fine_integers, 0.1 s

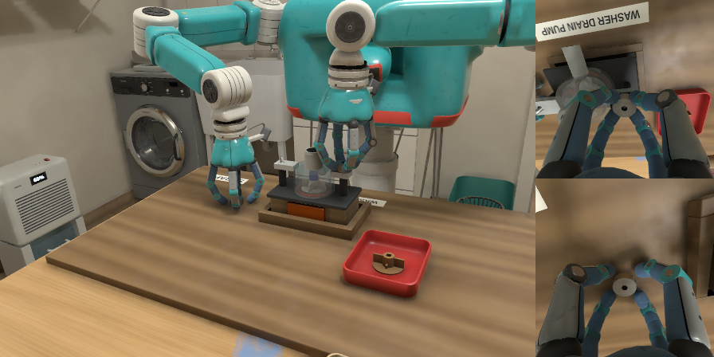R 463 -144 30, 0 -1 -100, 88 48 0, 36, tips 0 -24 123, 25 0 123, 0 25 123, -25 0 123. L 458 69 127, -1 -5 -100, -58 82 -4, 18, tips 0 16 122, 16 0 122, 0 -16 122, -16 0 122. Base. Camera 1098 285 383, -80 -45 -38, -47 88 -7
46331,-14449,3010,16041,26920,-88,3580,0,-2450,12276,2473,0,12306,0,2471,12303,-2455,0,12315,45840,6912,12662,9428,-29684,746,1849,0,1574,12206,1619,0,12241,0,-1615,12249,-1572,0,12198,0,0,0

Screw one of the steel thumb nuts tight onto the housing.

46351,-14473,3012,16042,26920,-83,3563,0,-2453,12272,2452,0,12355,0,2430,12359,-2489,0,12325,45894,6796,12736,7203,-30318,805,401,0,-203,11207,-985,0,10541,0,980,10625,986,0,10619,15,0,0
